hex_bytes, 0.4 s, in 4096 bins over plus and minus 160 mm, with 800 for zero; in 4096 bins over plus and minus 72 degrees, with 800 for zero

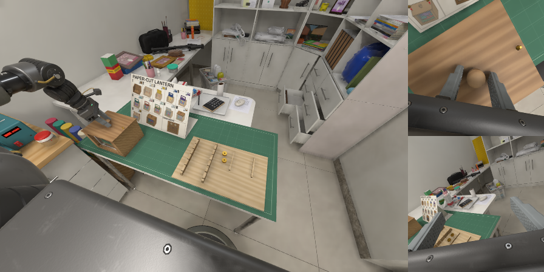R 530 260 131, -27 7 96, 96 15 26, 110. L -494 482 511, 31 94 13, 42 -1 -91, 42. Base. Head 18 49. Camera 643, 0 76 65, 100 0 0

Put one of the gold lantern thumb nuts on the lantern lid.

80080080080080080000099E8975E98117EF798A74800800800800800
